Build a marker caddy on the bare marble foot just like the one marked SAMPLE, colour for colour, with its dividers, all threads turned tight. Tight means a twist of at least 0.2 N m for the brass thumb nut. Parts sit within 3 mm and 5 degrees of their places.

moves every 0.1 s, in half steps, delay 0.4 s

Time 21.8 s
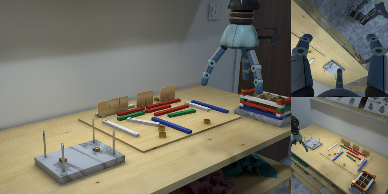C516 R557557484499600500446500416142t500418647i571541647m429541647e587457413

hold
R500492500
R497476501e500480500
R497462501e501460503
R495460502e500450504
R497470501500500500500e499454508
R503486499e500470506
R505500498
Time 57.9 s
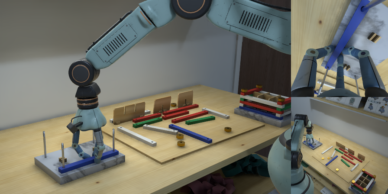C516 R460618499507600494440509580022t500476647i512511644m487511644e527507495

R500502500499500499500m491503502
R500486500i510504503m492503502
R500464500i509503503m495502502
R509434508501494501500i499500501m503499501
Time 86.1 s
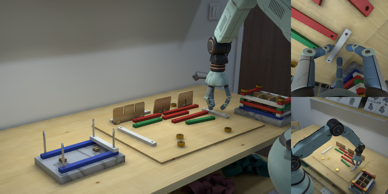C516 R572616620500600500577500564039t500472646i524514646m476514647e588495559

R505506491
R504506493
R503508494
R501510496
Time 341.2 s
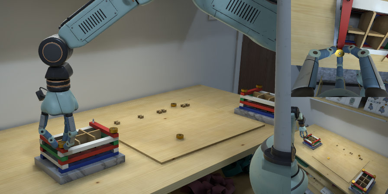C516 R442600481500600500595500530019t500483646i516509646m485510646e516494478

Rt500498500i502501500m499501500
Rt500496500i504502500m497502500
Rt500492499i507504499m494504499
R500500500t500491500i507505500m493504500
Rt500494500i504503500m495502500
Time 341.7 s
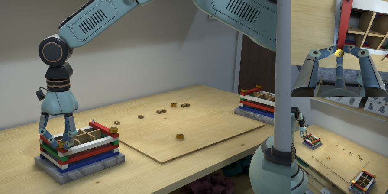C516 R442600481500600500596500530021t500482647i516509647m483510647e516494478

hold
hold
hold
R500490500
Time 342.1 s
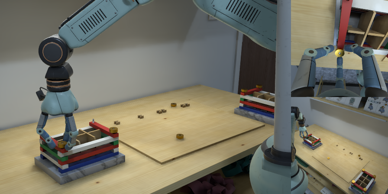C516 R442600481500600500596500529036t500474646i523513646m478514646e516494478

R500468500
R511452508500492500500
R535450528500476500500
R556462548500458500500
R576482562499444499500
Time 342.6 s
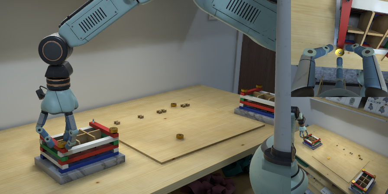C516 R442598481500600500596500529038t500473646i523514646m477514647e516493478

R586500569499438499500
R589510572500434500500
R586516572501434499500
R589520572500434497500
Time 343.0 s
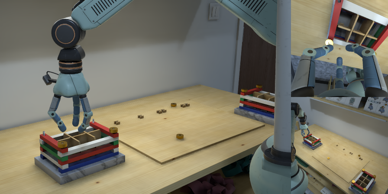C516 R451589489499600500586501551038t500473646i523514646m477514647e523483480

R588520570499436499500
R586520572500436500500
R585520570501436499500
R588522570501434499500
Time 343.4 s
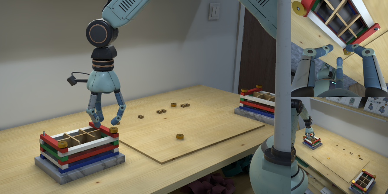C516 R473592506500600500546500589038t500473646i523514646m477514647e536473490

R588522570500434500500
R588520570500434500500
R586522569501436499500
R582524565501438499500
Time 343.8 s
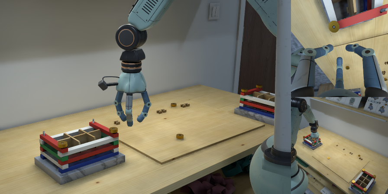C516 R492597522499600500499500600038t500473646i523514646m477514647e543469498

R578526563500440497500
R573530559500446497500
R568534554500450500500
R558540547500456500500
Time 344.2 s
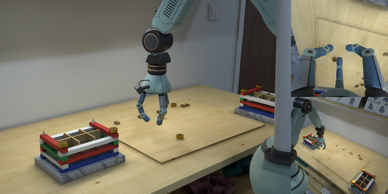C516 R511602537499600500452500588038t500473646i523514646m477514647e550469507

R542544534501468499500
R523542519501482499500
R510530507501492499500
R504514501
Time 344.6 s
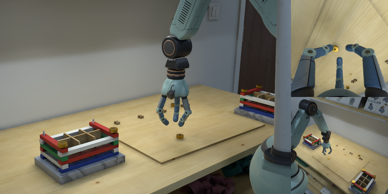C516 R524608548499600499426500567038t500473646i523514646m477514647e554471515

hold
hold
hold
R497502500500498500500
